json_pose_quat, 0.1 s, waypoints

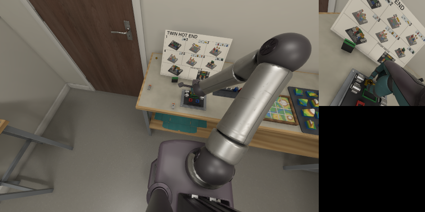R 544 11 41, 5 -1 -100, 99 -11 5, 4, tips 13 33 125, 16 60 127, 7 44 74, -9 41 66, -21 40 60. Base. Camera 6 163 791, 46 7 -88, 14 -99 0
{"arm": {"position": [0.544, 0.011, 0.041], "rotation": [0.022, 0.744, 0.667, 0.015], "gripper": 0.004, "thumb": [0.013, 0.033, 0.125], "index": [0.016, 0.060, 0.127], "middle": [0.007, 0.044, 0.074], "ring": [-0.009, 0.041, 0.066], "little": [-0.021, 0.040, 0.060]}, "base": [0.000, 0.000, 0.000]}

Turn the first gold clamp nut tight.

{"arm": {"rotation": [0.021, 0.746, 0.665, 0.016], "gripper": 0.005, "thumb": [0.016, 0.030, 0.125], "index": [0.015, 0.062, 0.127], "middle": [0.007, 0.044, 0.073], "little": [-0.021, 0.040, 0.059]}}
